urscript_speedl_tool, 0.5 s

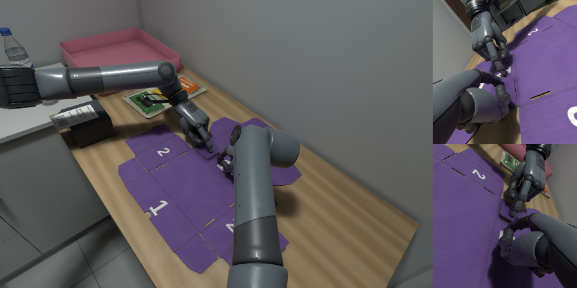R 91 538 426, 1 100 -1, -46 1 89, 0, tips 36 77 95, 29 110 121, 6 40 65, -13 38 59. L -26 546 555, 12 98 -14, -84 18 52, 0, tips 35 -77 94, 30 -114 119, 6 -40 65, -13 -37 59. Base. Camera 551, 5 70 71, 100 -8 0

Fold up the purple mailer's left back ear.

speedl(in_tool([-0.002, -0.001, -0.007, 0.00, 0.00, 0.00]), a=5) # right
rq_move(254) # right
set_thumb([0.000, 0.000, 0.000]) # right
set_index([0.002, 0.001, -0.002]) # right
set_middle([0.000, 0.000, 0.000]) # right
set_ring([0.000, 0.000, 0.000]) # right
speedl(in_tool([-0.001, 0.007, -0.121, -0.14, -0.04, 0.02]), a=5) # left
rq_move(255) # left
set_thumb([0.000, 0.000, 0.000]) # left
set_index([0.000, 0.005, 0.002]) # left
set_middle([0.000, 0.000, 0.000]) # left
set_ring([0.000, 0.000, 0.000]) # left
set_base([0.000, 0.000, 0.000])
